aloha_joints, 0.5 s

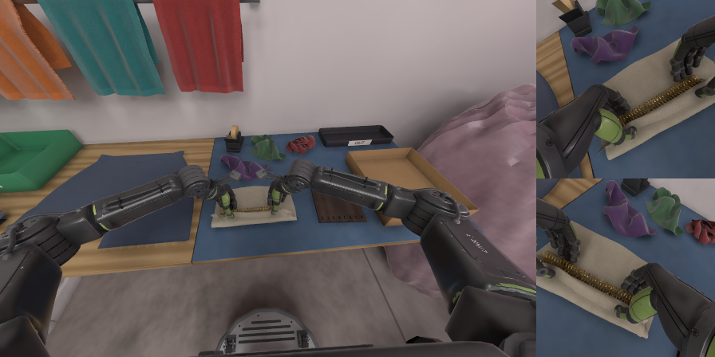R joints 64 31 -78 100 54 -70 69, 477 -38 806, -29 24 -93, 96 10 -27, 34, tips 15 22 124, 21 71 126, 4 71 125, -12 72 122, -27 73 109. L joints 61 42 -75 105 55 -70 69, 469 105 805, -28 -25 -93, -96 2 28, 34, tips 15 -22 125, 21 -71 125, 4 -71 125, -12 -71 122, -27 -74 109. Torso joints 374. Base. Head -3 46. Camera 103 -4 1344, 69 -4 -72, -5 -100 0
[1.069, 0.730, -1.314, 1.841, 0.967, -1.218, 1.198, 0.35, 0.015, -0.022, 0.125, 0.021, -0.071, 0.125, 0.004, -0.071, 0.125, -0.012, -0.071, 0.122, -0.027, -0.074, 0.109, 1.109, 0.549, -1.355, 1.745, 0.946, -1.223, 1.207, 0.36, 0.015, 0.022, 0.124, 0.021, 0.071, 0.126, 0.004, 0.071, 0.125, -0.012, 0.072, 0.122, -0.027, 0.073, 0.109, 0.374, 0.000, 0.000, 0.000, -0.051, 0.805]

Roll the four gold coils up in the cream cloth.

[1.087, 0.703, -1.305, 1.772, 1.052, -1.242, 1.149, 0.26, 0.015, -0.027, 0.124, 0.021, -0.067, 0.125, 0.004, -0.069, 0.125, -0.012, -0.066, 0.122, -0.028, -0.068, 0.109, 1.120, 0.524, -1.343, 1.674, 1.023, -1.239, 1.163, 0.24, 0.016, 0.030, 0.123, 0.021, 0.065, 0.125, 0.004, 0.069, 0.124, -0.012, 0.065, 0.122, -0.028, 0.067, 0.109, 0.374, 0.000, 0.000, 0.000, -0.051, 0.805]
